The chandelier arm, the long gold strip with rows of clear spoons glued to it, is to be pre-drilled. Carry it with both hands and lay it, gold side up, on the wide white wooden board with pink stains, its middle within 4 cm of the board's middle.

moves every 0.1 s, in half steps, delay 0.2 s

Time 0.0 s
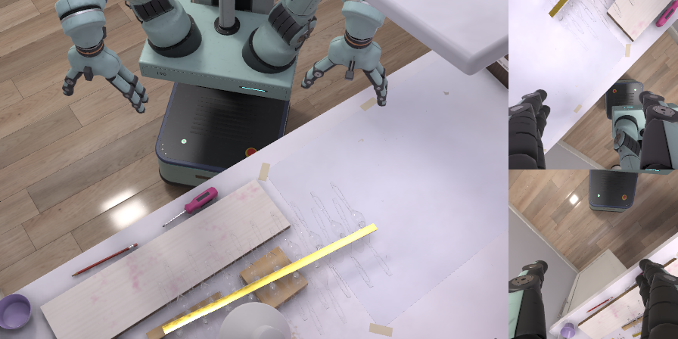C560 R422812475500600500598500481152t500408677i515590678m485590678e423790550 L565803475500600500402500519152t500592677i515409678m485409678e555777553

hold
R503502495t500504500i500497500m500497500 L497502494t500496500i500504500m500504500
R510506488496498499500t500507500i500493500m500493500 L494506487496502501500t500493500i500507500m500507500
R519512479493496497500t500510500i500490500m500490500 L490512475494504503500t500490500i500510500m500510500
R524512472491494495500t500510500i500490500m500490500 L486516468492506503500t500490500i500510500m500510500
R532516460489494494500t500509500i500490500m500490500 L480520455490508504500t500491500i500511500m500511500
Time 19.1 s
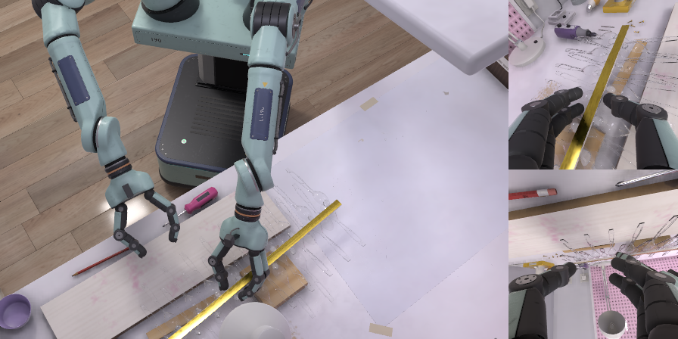C560 R454847396545551427589484543058t500459677i515540678m485540678e393787527 L500859372486572432410520539033t500528677i515473678m485473678e522780503

L494500513500498500500t500495498i500503499m500504499
L491500518t500497499i500501499m500503499
L488500524500498500500t500497499i500502500m500505499
L488500526500496500500
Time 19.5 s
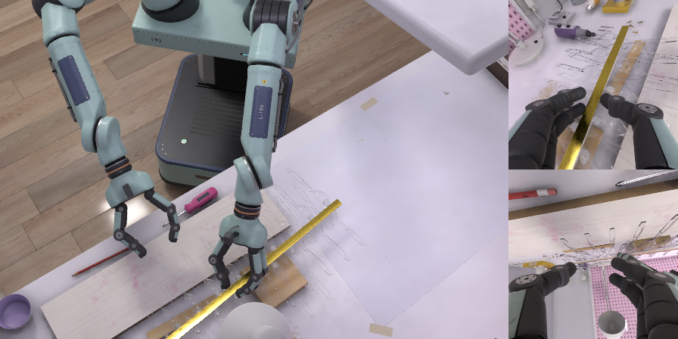C560 R454847396545551427589484543058t500459677i515540678m485540678e393787527 L500859374486571431410520539023t500523676i515479678m485476678e521778504

L486500527i500502500
L486500527500498500500
L490500524500498500500
L491502520t500499500i500499500m500504499
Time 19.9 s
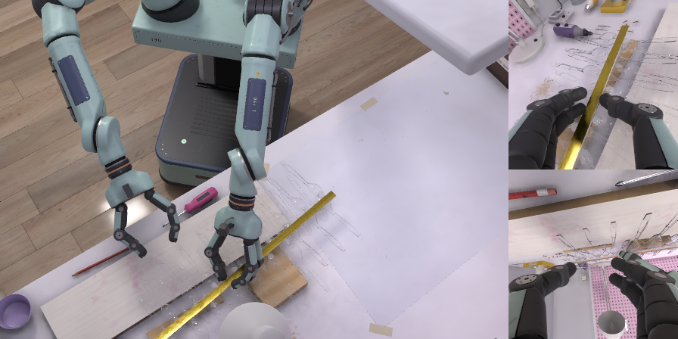C560 R454847396545551427589484543058t500459677i515540678m485540678e393787527 L497859379487571431409520537021t500522676i515481678m485476678e518773508

L492502514502498500500m500503499
L497502509
L499502504t500499500i500499500
L498502502500498502500t500501500
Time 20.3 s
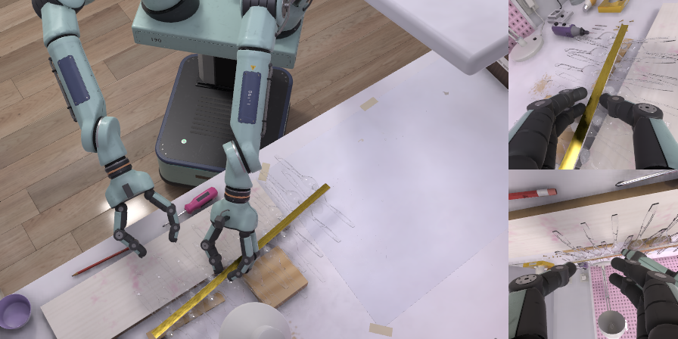C560 R454847396545551427589484543058t500459677i515540678m485540678e393787527 L495859383488571431409520536021t500522676i515481678m485476678e515770510

hold
L500502500i500499500m500503499
Rt500502500i500499500m500498500 Lm500502499
Rt500505500i500495500m500495500 L500500500m500501500
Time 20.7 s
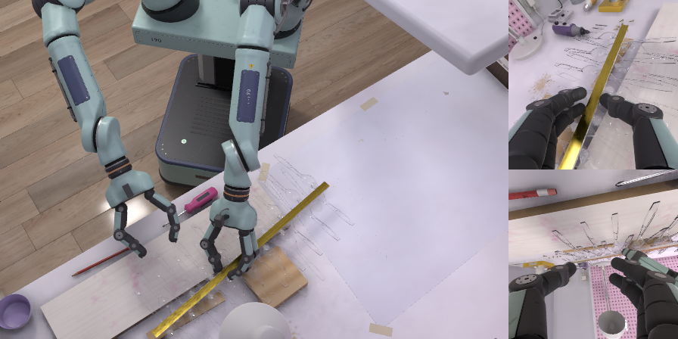C560 R454847396545551427589484543058t500459677i515540678m485540678e393787527 L495859384488571431409520536023t500523676i515480678m485476678e515770511

Rt500509500i500492500m500491500 L500498500m500499500
Rt500510500i500489500m500489500 L500492500
Rt500505500i500496500m500495500 L503484504t500501500i500499500m500498500
Rt500504500i500496500m500495500 L512470510t500502500i500498500
Ri500499500m500499500 L524464520t500504500i500496500m500496500
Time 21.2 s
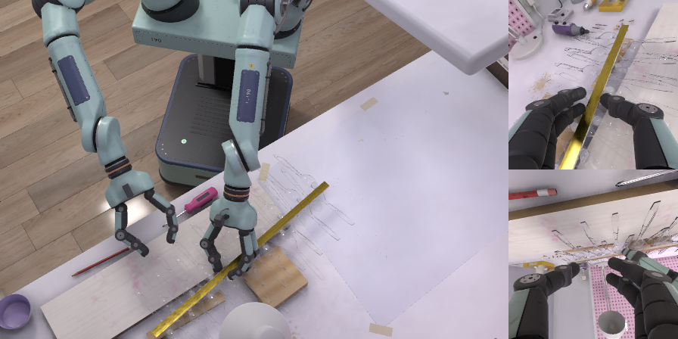C560 R454847396545551427589484543043t500467677i515533678m485532678e393787527 L495858384488571431409520536024t500523676i515479678m485475678e515770511

R504498501502506500500t500505499i500497500m500496499 L538464534t500505500i500494500
R508498499504512499500t500501500m500499500 L553468548m500499500
R518494497504518499500t500502500i500499500m500498500 L565474558
R528494495504522499500t500499500i500499500m500500501 L570482563500502500500
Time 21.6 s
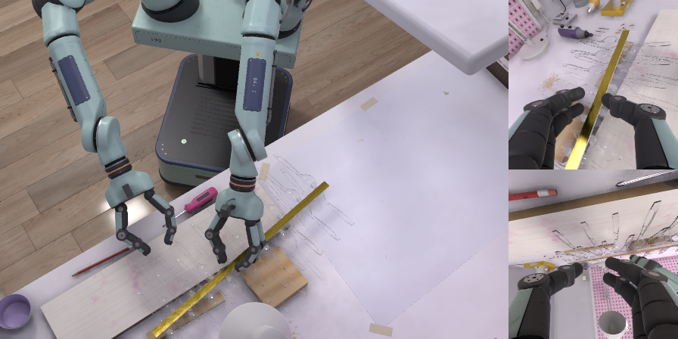C560 R454847396544552426590483541035t500471677i515529678m485528678e394786527 L500852388488571431409520535030t500527676i515476678m485472678e519763515

R537494492504524499500t500499500 L563490558
R541494489504524499500m500501500 L555494549500500500500
R543496489504522499500 L548498543
R547498488504522501500 L548500543
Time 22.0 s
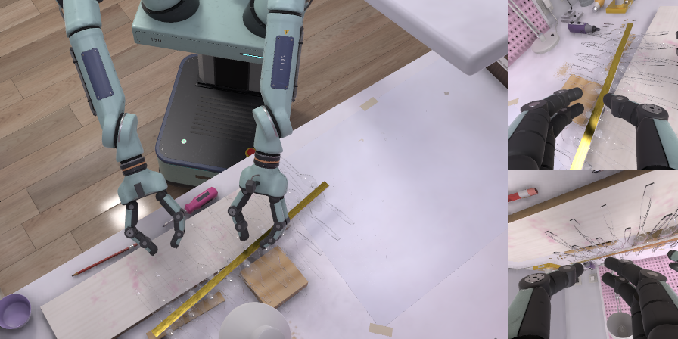C560 R459846394533553422594481528033t500472676i515528678m485527678e410776527 L514847401488571430409520536034t500529676i515473678m485472678e532751524

R554498485502522502500e624490501 L548502544
R560498486502524500500e622502501 L551502546500500500500
R568502480502528498500 L551502546
R587504477502534498500 L551506546
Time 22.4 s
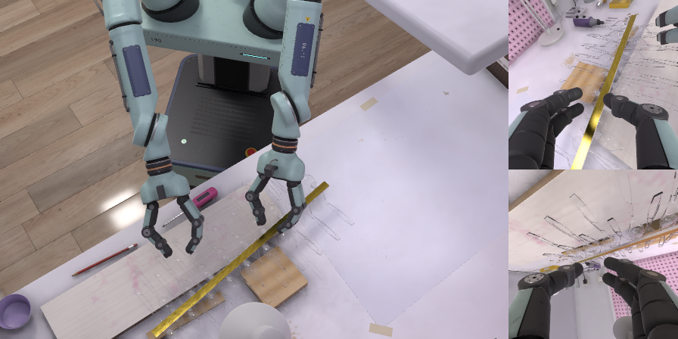C560 R469846392522555420597480513034t500471676i515528678m485528678e433771526 L524847410488570430409520536034t500529676i515473678m485472678e543746530

R592502478500534498500 L550508542500500500500
R582506480500536498500 L538506534
R566508483500534498500 L525504526
R553512487498528498500 L517504517
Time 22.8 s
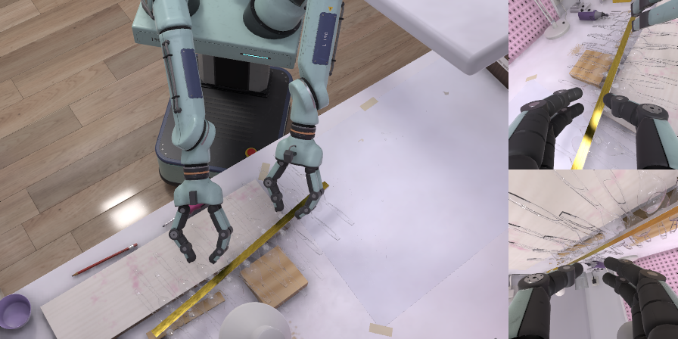C560 R484846387506556418597478492034t500471676i515527678m485528678e461778527 L535848420488570430409520536034t500529676i515473678m485472678e554742536

R533512492498522500500 L510502509
R518512497498514500500
R508508499498508500500
hold
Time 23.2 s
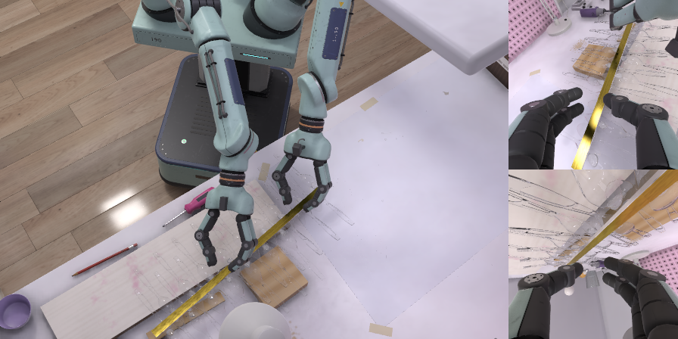C560 R495848384489556418593477472034t500471676i515527678m485528678e477795526 L539849424488570430409520536034t500529676i515473678m485472678e559741539

hold
hold
R500510500500500498500 L500508500
R500518500 L500518500498500498500
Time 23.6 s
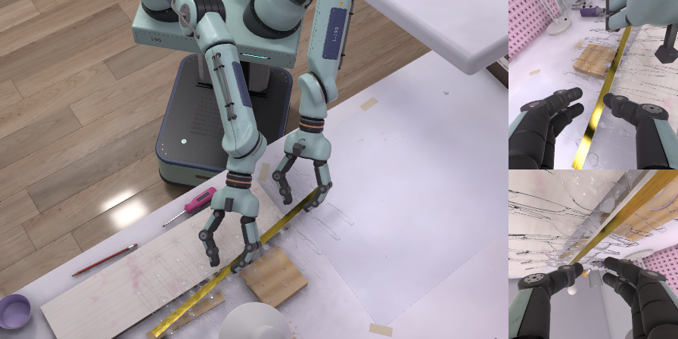C560 R496849384486555418592477469034t500471676i515527678m485528678e479798525 L539849424488570430409520536034t500529676i515473678m485472678e559741539

R500528500498500498500 L500526500
R500530500 L498530500
R500528500 L500530502
R500524500 L498526502
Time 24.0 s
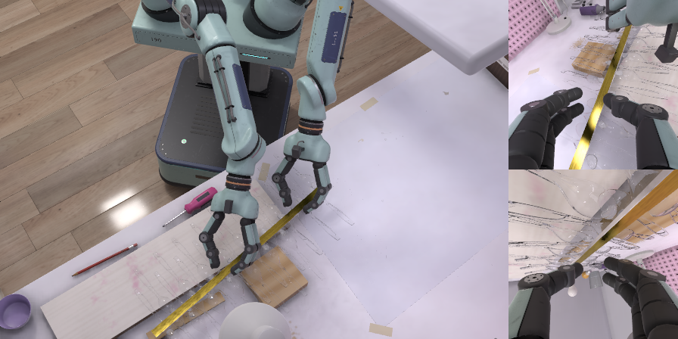C560 R496852384487555417592475469034t500471676i515527678m485528678e480799525 L539852424488570429409521536034t500529676i515473678m485472678e559742537

R498520500 L498520500
R500516500 L500514500
R500510500 L500508500
R500506500 L500506500
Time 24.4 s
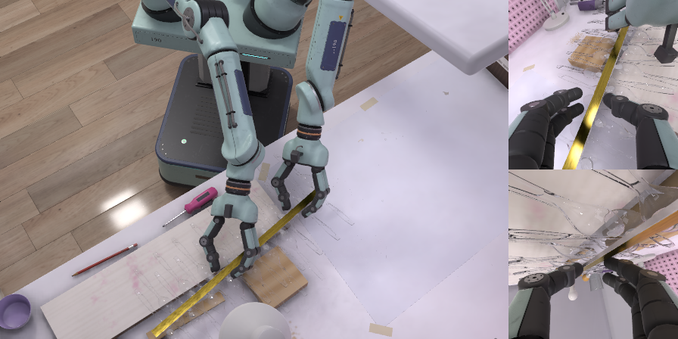C560 R496858384487554417592475469034t500471676i515527678m485528678e481801525 L539858424488569429409521536034t500529676i515473678m485472678e560745533

hold
R500502500
hold
hold
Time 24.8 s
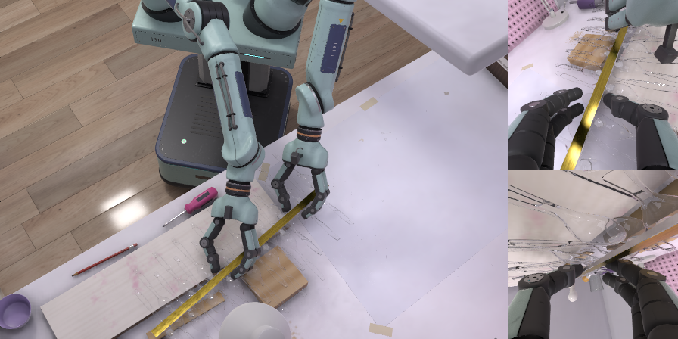C560 R496860384487554417592475469034t500471676i515527678m485528678e481802525 L539859424488569429409521536034t500529676i515473678m485472678e561746532

Rt500501500i500499500m500498500 Lt500499500i500501500m500502500
Rt500504500i500496500m500495500 Lt500495500i500504500m500506500
hold
Rt500504500i500496500m500495500 Lt500495500i500504500m500506499
R498500500t500504500i500495500m500495500 Lt500501500i500504501m500505500
Rt500499500 L500500500500498500500i500504501
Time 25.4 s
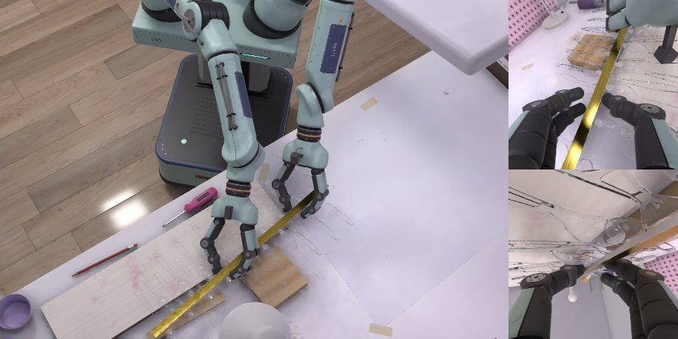C560 R496860384487554417592475469028t500474676i515526678m485524678e481803525 L539859424488569429409521536028t500526677i515476678m485476679e561746532

Ri500495500 Lt500497499i500500499m500502499
Rt500502499i500498499 Lt500492498i500502498m500504498
Rt500507498i500496498m500497498 Lt500489497i500504498m500506497
Rt500508498i500495498m500496498 Lt500489496m500508497
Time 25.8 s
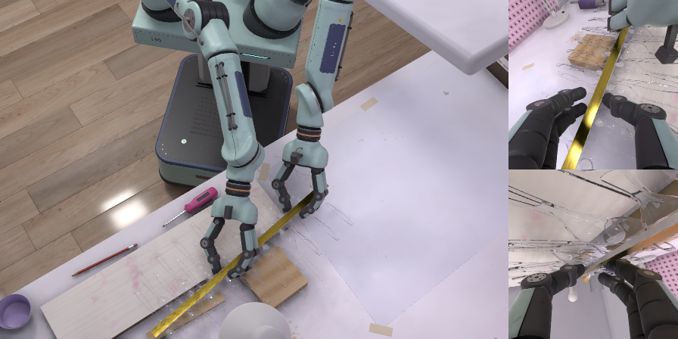C560 R496859384487554417592475469025t500474677i515524679m485520678e481802525 L539859424489569429409521535025t500526677i515479678m485478679e560745532

Rt500505499i500496499m500498499 Lt500490497i500504499
Lm500509497
R500498500t500503499 L500498500
Rt500504499i500495499m500499500 Li500501500
R500498500t500505499i500494499m500498500 L500496500
R500496500i500493498m500497499
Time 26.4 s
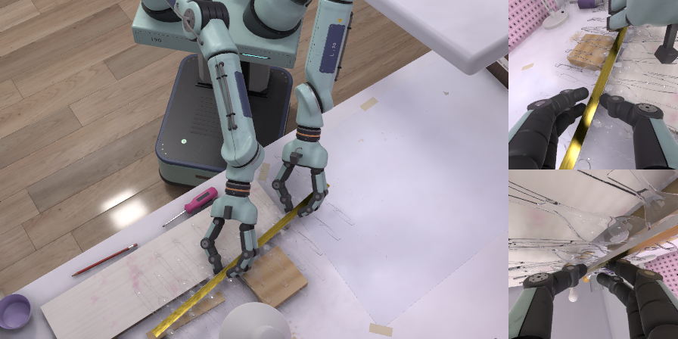C560 R496859384487554417592475469020t500478676i515524678m485517677e481802525 L539859424489569429409522535019t500522676i515483676m485478678e560745532

Rt500506498i500492497m500497499 L500496500
R500496500t500507498i500491497m500496499 L500496500
R500496500i500490497
L500496500
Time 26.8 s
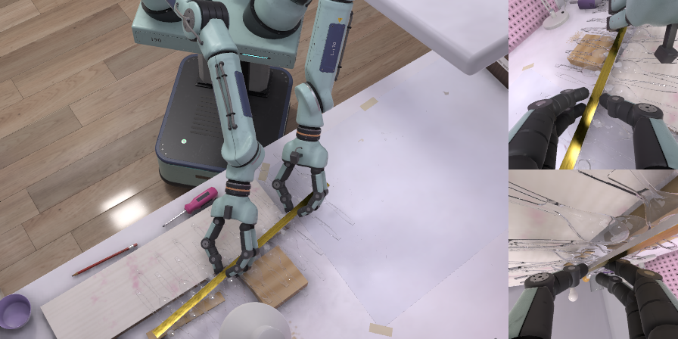C560 R496859384487554417592475469017t500480676i515524678m485515676e481802525 L539859424489570429409522535018t500522676i515484676m485478678e560745533

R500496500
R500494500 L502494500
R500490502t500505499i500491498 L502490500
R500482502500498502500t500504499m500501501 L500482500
